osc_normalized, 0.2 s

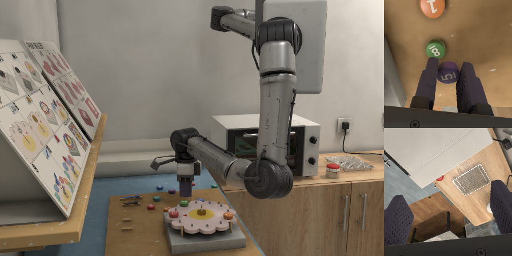R 48 -622 488, 0 0 -100, 0 -100 0, 94. L 318 185 72, 1 0 -100, 26 -96 0, 25. Base. Camera -22 1325 542, 26 -94 -21, -96 -27 -1

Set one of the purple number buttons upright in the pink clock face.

[0.000, 0.000, 0.000, 0.000, 0.000, 0.000, -1.00, -0.153, 0.102, 0.089, -0.001, 0.003, -0.514, 0.65, 0.000, 0.000, 0.000]
